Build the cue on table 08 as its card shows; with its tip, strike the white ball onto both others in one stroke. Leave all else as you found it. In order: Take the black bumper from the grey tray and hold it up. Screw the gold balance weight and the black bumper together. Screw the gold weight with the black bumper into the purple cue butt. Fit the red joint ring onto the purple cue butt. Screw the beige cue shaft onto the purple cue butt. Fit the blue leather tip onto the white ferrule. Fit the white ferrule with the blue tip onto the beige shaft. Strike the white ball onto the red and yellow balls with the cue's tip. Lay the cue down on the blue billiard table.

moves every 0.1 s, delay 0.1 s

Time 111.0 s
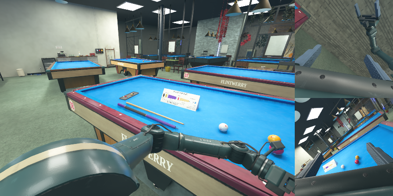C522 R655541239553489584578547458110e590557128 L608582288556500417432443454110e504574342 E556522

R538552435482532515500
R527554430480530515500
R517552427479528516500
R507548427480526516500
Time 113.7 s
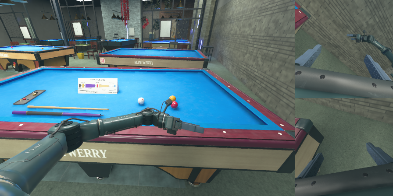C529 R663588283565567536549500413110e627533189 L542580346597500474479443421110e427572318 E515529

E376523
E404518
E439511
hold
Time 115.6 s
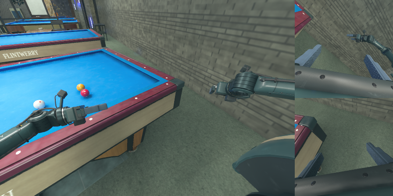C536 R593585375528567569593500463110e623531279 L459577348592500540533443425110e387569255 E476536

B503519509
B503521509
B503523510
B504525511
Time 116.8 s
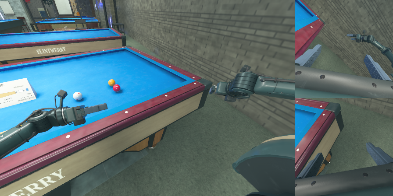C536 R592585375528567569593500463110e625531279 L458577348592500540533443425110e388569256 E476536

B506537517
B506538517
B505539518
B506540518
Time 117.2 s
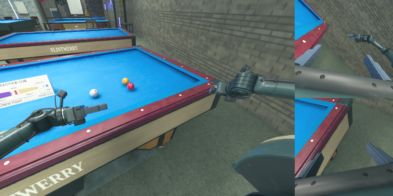C536 R593585375528567569593500463110e625531279 L458577348592500540533443425110e389569256 E476536

B506540518
B506541518
B506541518
B506541519
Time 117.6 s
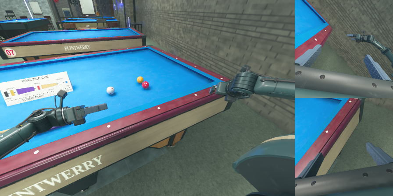C536 R592585375528567569593500463110e625531278 L458577348592500540533443425110e389569256 E476536

B506542519
B506542519
B506542519
B506541519
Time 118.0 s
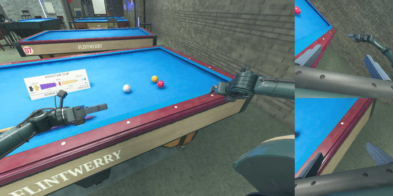C536 R593585375528567569593500463110e625531279 L459577348592500540533443425110e389569256 E476536

B506541518
B506541518
B506540518
B506539518
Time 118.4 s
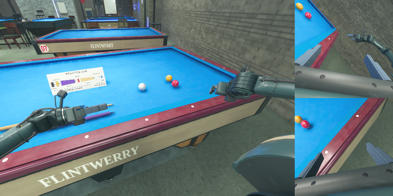C536 R593585375528567569593500463110e625531279 L459577348592500540533443425110e389569256 E476536

B506539518
B506538517
B505537517
B505536516
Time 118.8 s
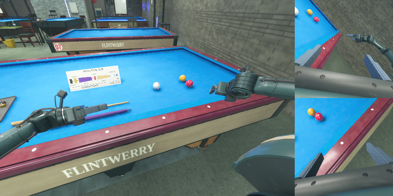C536 R593585375528567569593500462110e625531279 L459577348592500540533443425110e389569256 E476536

B505535516
B505534515
B505532515
R500500500 B505531514
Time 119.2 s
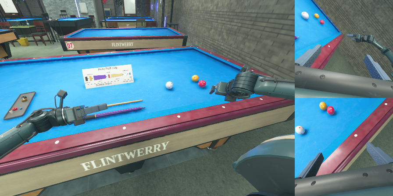C536 R593585375528567569593500463110e625531279 L459577348592500540533443425110e388569256 E476536

B505529513
B504528512
B504526512
B504525511
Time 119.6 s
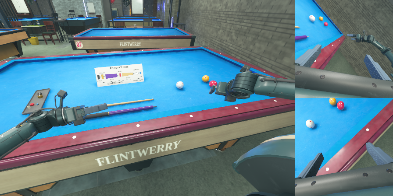C536 R592585375528567569593500463110e624531279 L459577348592500540533443425110e388569256 E476536

B503523510
B503521509
B503519509
B503517508
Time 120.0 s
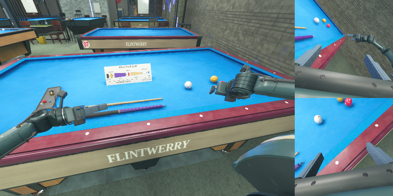C536 R592585375528567569593500463110e624531279 L459577348592500540533443425110e388569255 E476536

B502515507
B502512506
B502510505
B502509504
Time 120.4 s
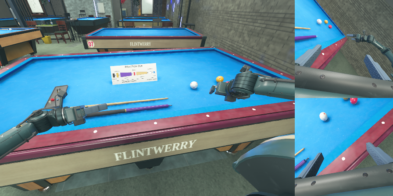C536 R592585375528567569593500463110e623531279 L459577348592500540533443425110e387569255 E476536

B501507503
B500504502
B500502501
L501500500 B501502500
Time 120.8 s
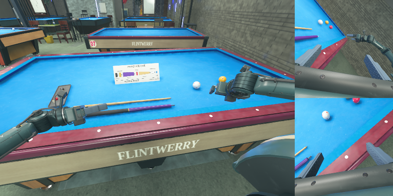C536 R592585375528567569593500463110e623531279 L459577348592500540533443425110e387569255 E476536

B503503501
B506505503
B509508506
B512512507
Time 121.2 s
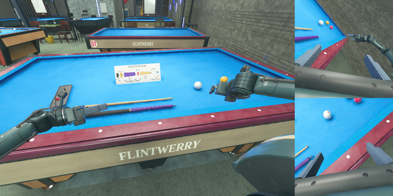C536 R592585375528567569593500463110e623531278 L459577348592500540533443425110e387569255 E476536

B515515509
B517518510
B520520512
B522522513
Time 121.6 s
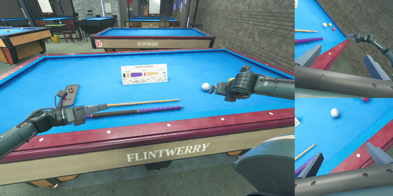C536 R592585375528567569593500463110e622531279 L459577348592500540533443425110e386569255 E476536

B525524514
B527527516
B529529517
B531531518
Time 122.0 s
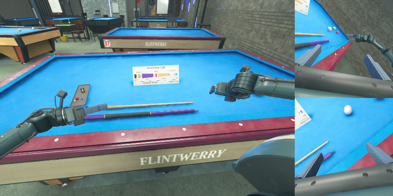C536 R592585375528567569593500463110e622531279 L459577348592500540533443425110e386569255 E476536

B533533519
B535535521
B536537522
B537538522
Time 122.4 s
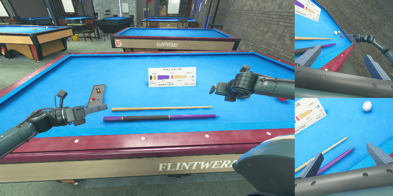C536 R592585375528567569593500463110e625531277 L459577348592500540533443425110e389569255 E476536

B538539523
B540540523
B540540524
B541541524
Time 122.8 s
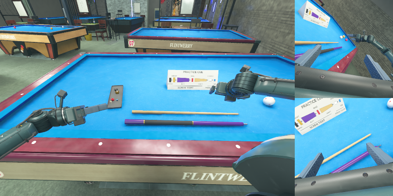C536 R592585375528567569593500463110e626531277 L459577348592500540533443425110e389569254 E476536

B541542524
B541542524
B541541525
B540541524
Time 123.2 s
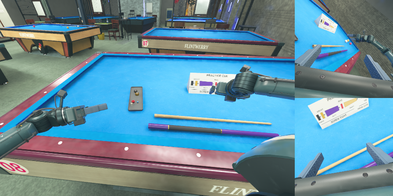C536 R592585375528567569593500463110e626531276 L459577348592500540533443425110e390569255 E476536

B540541524
B540540523
B539539523
B537538522
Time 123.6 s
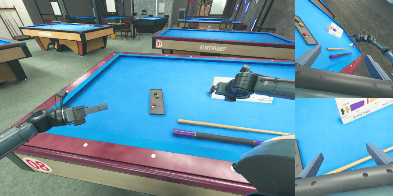C536 R593585375528567569593500462110e626531277 L459577348592500540533443425110e390569254 E476536

B536536522
B534534521
B533533519
B531532518
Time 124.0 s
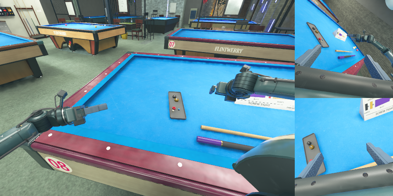C536 R592585375528567569593500462110e625531277 L459577348592500540533443425110e389569254 E476536

B530530517
B527527516
B525524515
B522522513
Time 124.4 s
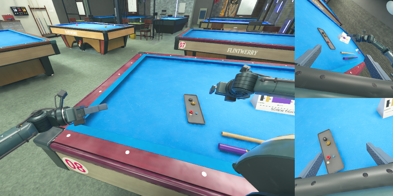C536 R593585375528567569593500462110e625531277 L459577348592500540533443425110e388569254 E476536

B520520512
B517517510
B515514509
B512512507
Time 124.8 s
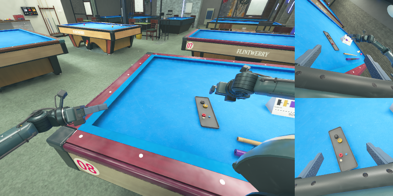C536 R593585375528567569593500462110e624531278 L459577348592500540533443425110e388569255 E476536

B509509505
B506506503
hold
hold
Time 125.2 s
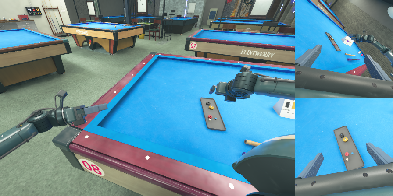C536 R592585375528567569593500462110e623531279 L459577348592500540533443425110e387569255 E476536

hold
hold
hold
R501505505500500500460 L506500503500500500460
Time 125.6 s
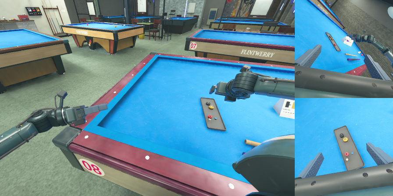C536 R592585375528567569593500463110e623531279 L459577348592500540533443425110e386569255 E476536

R503512511500500500460 L515499507500500500460
R505524521499499500460 L528499513500500500460
R507532529499498501465 L538499517500500500460
R509538534499498501500 L546499520500500499460
